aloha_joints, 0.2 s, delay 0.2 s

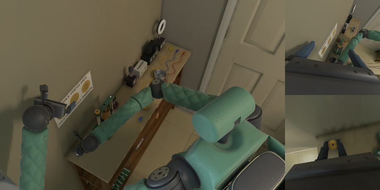R joints 67 -4 -94 93 -146 81 80, 644 377 34, 52 21 -83, 37 -93 0, 27. L joints 44 61 4 126 -82 90 -4, 602 391 561, 55 -58 -60, -78 -62 -11, 110. Torso joints 679. Camera -99 565 1467, 45 -41 -80, -64 -77 3
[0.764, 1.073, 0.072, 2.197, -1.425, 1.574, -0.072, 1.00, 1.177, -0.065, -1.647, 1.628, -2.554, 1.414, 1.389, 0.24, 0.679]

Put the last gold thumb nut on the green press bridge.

[0.764, 1.073, 0.072, 2.198, -1.425, 1.574, -0.071, 1.00, 1.228, -0.009, -1.575, 1.778, -2.503, 1.568, 1.456, 0.15, 0.679]
